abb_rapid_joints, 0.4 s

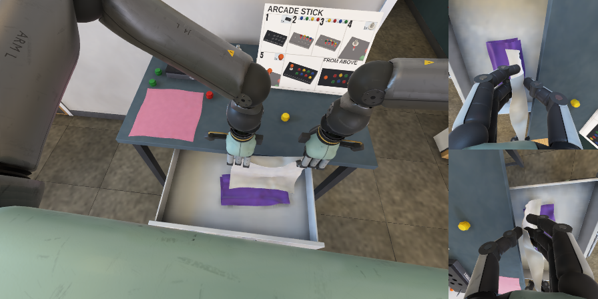R joints 100 43 -116 122 -68 -11 -13, 455 -197 909, 13 1 -99, -99 0 -13, 0, tips 0 -10 145, 23 14 147, 0 7 145, -23 15 147. L joints 104 7 -119 111 -61 -3 11, 438 6 902, 12 0 -99, 99 -1 12, 0, tips 0 9 144, 23 -14 147, 0 -8 146, -23 -14 146. Torso joints 767. Base. Head 8 60. Camera 121 8 1477, 49 7 -87, 14 -99 0
T_ROB_R: MoveAbsJ [100.5,43.2,-116.2,122.4,-67.7,-10.7,-13.3], vmax, fine, tool0;
T_ROB_R: g_MoveTo 0.0;
T_ROB_R: Set_thumb [0.0,-9.7,144.8];
T_ROB_R: Set_index [23.0,14.1,147.3];
T_ROB_R: Set_middle [0.0,7.2,145.3];
T_ROB_R: Set_ring [-23.0,14.9,147.1];
T_ROB_L: MoveAbsJ [104.3,6.9,-119.4,111.3,-60.9,-3.0,11.5], vmax, fine, tool0;
T_ROB_L: g_MoveTo 0.0;
T_ROB_L: Set_thumb [0.0,9.3,144.5];
T_ROB_L: Set_index [23.0,-14.0,146.8];
T_ROB_L: Set_middle [0.0,-7.6,145.8];
T_ROB_L: Set_ring [-23.0,-14.4,146.4];
Set_torso [766.9];
Set_base [0.0,0.0,0.0];
Set_head [8.0,59.9];

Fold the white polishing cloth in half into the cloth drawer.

T_ROB_R: MoveAbsJ [97.7,42.2,-117.0,118.7,-64.9,-14.9,-16.1], vmax, fine, tool0;
T_ROB_R: Set_thumb [0.0,-7.4,144.4];
T_ROB_R: Set_index [23.0,13.5,147.2];
T_ROB_R: Set_middle [0.0,4.1,143.9];
T_ROB_R: Set_ring [-23.0,14.9,147.2];
T_ROB_L: MoveAbsJ [102.1,5.8,-121.6,107.7,-59.5,-6.6,8.9], vmax, fine, tool0;
T_ROB_L: g_MoveTo 0.3;
T_ROB_L: Set_thumb [0.0,7.4,144.0];
T_ROB_L: Set_index [23.0,-13.9,146.4];
T_ROB_L: Set_middle [0.0,-5.4,145.2];
Set_head [7.9,59.7];
